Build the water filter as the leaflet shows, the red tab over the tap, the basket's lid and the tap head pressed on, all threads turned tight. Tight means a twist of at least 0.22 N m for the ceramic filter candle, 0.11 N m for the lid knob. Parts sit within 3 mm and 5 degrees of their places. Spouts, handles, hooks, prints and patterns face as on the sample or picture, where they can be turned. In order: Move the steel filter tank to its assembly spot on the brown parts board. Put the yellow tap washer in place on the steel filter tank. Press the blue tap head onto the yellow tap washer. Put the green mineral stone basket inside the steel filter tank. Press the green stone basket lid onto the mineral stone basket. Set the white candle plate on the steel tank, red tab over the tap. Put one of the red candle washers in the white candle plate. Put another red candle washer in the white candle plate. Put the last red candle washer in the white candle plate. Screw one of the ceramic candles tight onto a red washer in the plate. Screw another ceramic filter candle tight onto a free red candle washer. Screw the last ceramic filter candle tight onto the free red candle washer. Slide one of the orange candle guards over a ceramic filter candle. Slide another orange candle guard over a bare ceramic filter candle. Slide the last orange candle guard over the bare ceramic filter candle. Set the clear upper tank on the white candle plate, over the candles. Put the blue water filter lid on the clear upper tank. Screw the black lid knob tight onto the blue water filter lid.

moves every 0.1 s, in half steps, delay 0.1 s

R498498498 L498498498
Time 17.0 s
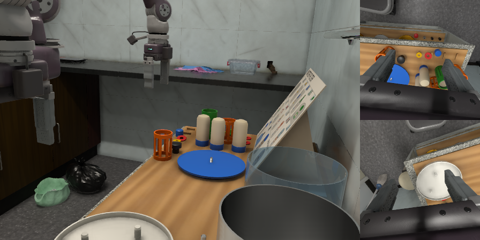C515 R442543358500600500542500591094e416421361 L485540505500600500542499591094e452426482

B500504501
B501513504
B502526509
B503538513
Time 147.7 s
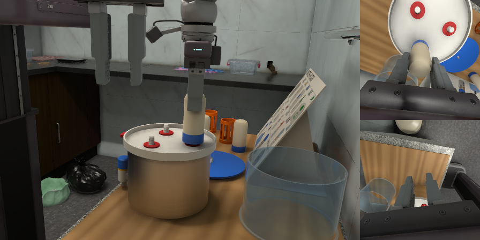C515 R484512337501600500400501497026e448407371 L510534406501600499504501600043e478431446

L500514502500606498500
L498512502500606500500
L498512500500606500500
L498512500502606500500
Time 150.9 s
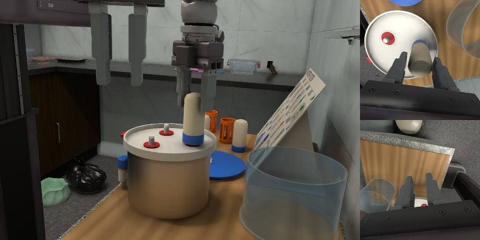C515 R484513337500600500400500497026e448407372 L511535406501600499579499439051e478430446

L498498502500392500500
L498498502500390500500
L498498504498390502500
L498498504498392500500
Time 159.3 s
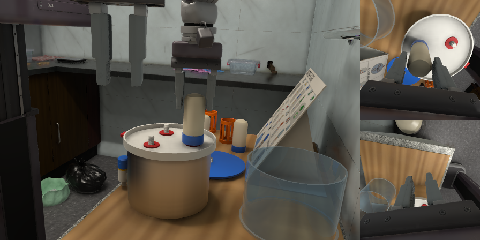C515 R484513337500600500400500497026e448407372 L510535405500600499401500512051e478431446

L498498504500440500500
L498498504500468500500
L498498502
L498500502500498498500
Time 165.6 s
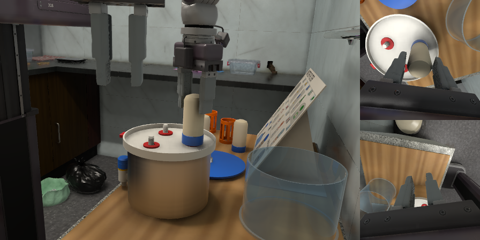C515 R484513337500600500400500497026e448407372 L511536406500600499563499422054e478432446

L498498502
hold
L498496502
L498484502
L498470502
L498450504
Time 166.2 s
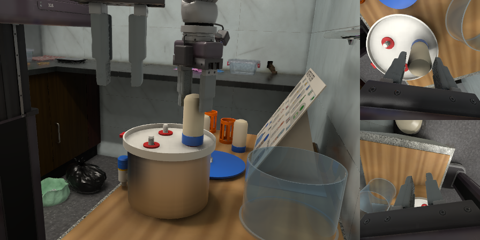C515 R484513337500600500400500497026e448407372 L511534405501600499563499422054e478431446

L499436510
L502436534
L508450566
L512484591
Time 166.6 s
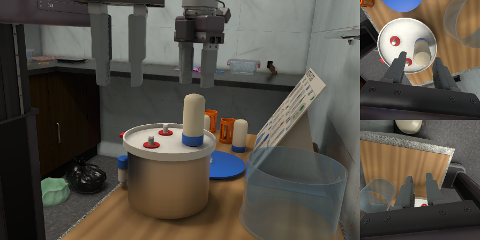C515 R484513337500600500400500497026e448407372 L511522410501600499563499422054e476421450

L515516605
L515532607502498500500
L515534607502498500503
L513536607
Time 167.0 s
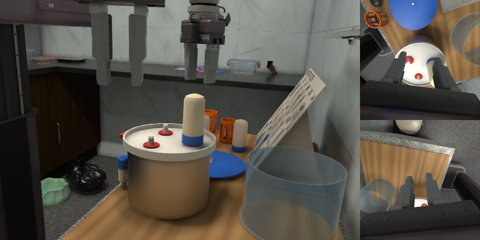C515 R484513337500600500400500497026e448407371 L514524429501600499563499423054e480414460

L513536607
L513534609
L513534609
L515534609
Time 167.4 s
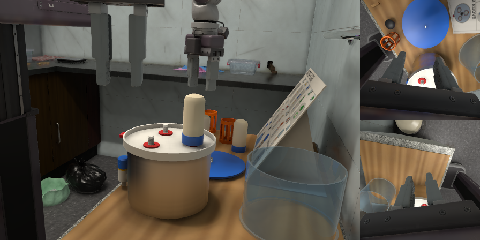C515 R484513337500600500400500497026e448407371 L518533454500600499564499423057e486415471

L515536607
L515536607
L513536607
L515536607
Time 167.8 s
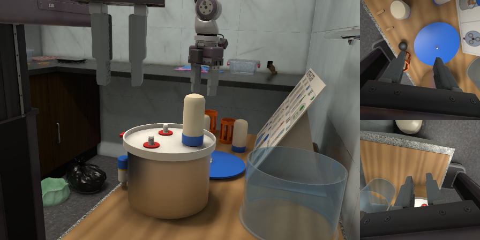C515 R484513337500600500400500497026e448407371 L521541477500600499563499423057e493419484

L513538603
L512546589
L509554570502498500500
L506548538
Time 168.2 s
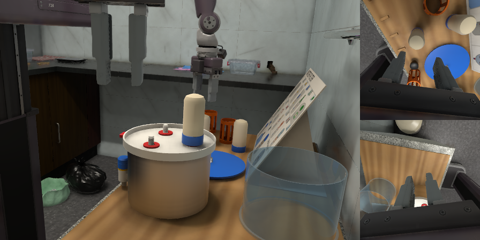C515 R484513337500600500400500497026e448407371 L524550497500600499564499423057e499426498

L503534512
L500518502
hold
hold
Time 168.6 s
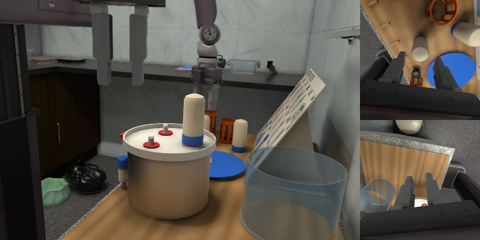C515 R484513337500600500400500497026e448407371 L525557500500600500564500423057e501433501

hold
hold
hold
L498498498
L498498498
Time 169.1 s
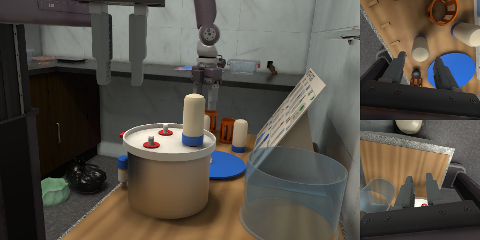C515 R484513337500600500400500497026e448407371 L525556500500600500564500423057e501433501

hold
hold
L500510502
L500526502
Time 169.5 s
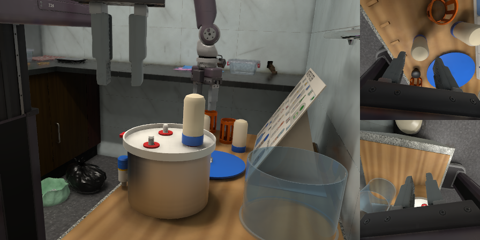C515 R484513337500600500400500497026e448407371 L525556499500600500564500423057e501433501

L500546502500502498500
L500558502
L498550500
L496534500
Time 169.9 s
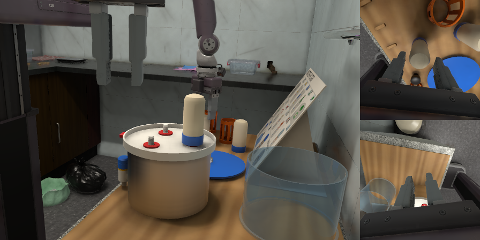C515 R484513337500600500400500497026e448407371 L525564499501600500563500423057e503442501

L496516500
hold
hold
L498498502500500500482
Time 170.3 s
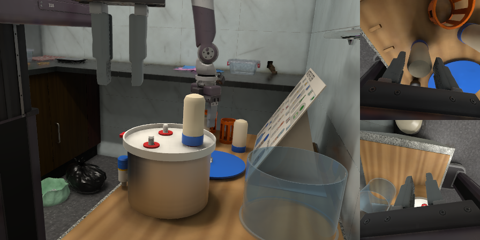C515 R484513337500600500400500497026e448407371 L525570499501600500563499423057e503447501

hold
hold
hold
hold
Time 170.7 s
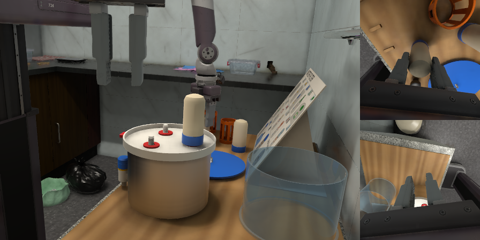C515 R484513337500600500400500497026e448407371 L525570499501600500563499423043e503447501

L500498500500500500494
hold
hold
hold
L498486502500498500500
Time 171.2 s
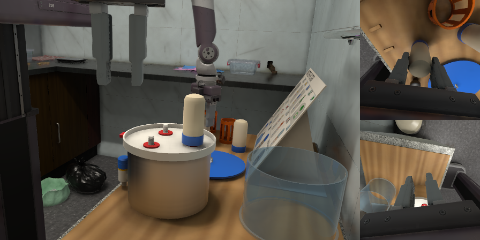C515 R484513337500600500400500497026e448407371 L525570499501600500563500423043e503447501

L498468500500494500500
L496440496500476500500
L493418486500456500500
L488408471500442500500
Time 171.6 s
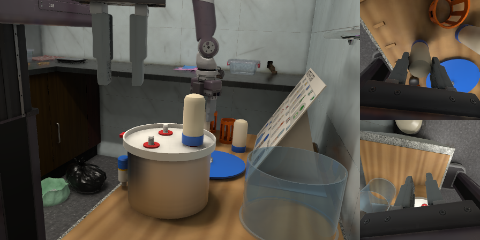C515 R485513337500600500400500497026e448407371 L525566499501600500567500425043e503440500

L481412453500436500500
L472422434500434502500
L467434418498436502500
L464448408498440500500
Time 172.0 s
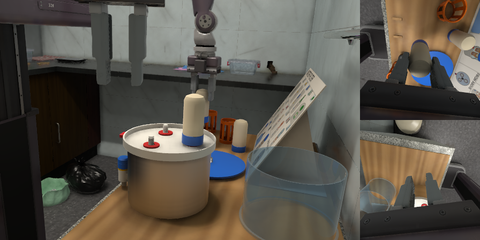C515 R484513337500600500400500497026e448407371 L521546489501600501594499466043e497423493

L462460402498442500500
L461468398498444502500
L461470396498444502500
L459472396498444500500
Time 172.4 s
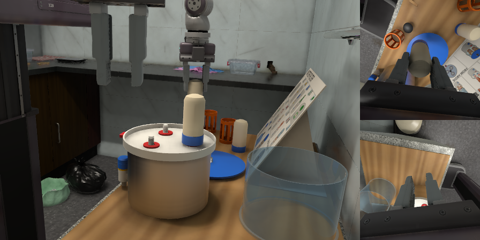C515 R484513337500600500400500497026e448407371 L514537469501600500600499509043e489415479

L459472396498442500500
L459472396498442500500
L461472396498444502500
L459472398498444502500
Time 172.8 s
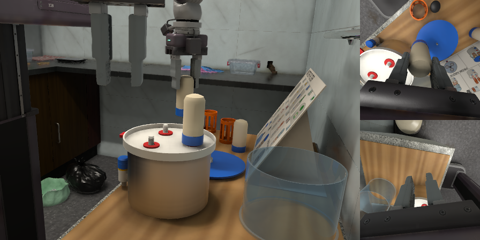C515 R484513337500600500400500497026e448407371 L506531446502600501587498549043e479412466

L459472398498444500500
L461472396498450500500
L461474396498456500500
L461476396498454500500
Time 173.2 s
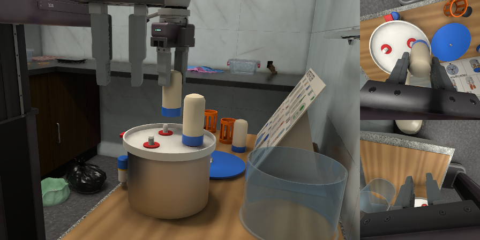C515 R484513337500600500400500497026e448407371 L498526427501600501565499576043e471412455

L462484404498450500500
L469498424498444500500
L479510447498442500500
L488520475498456500500
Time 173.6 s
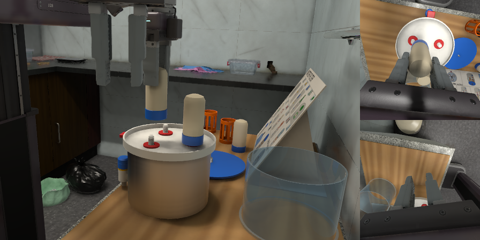C515 R484513337500600500400500497026e448407372 L490523404501600501529499596043e465416446

L495524492498474500500
L498516502498488500500
hold
hold
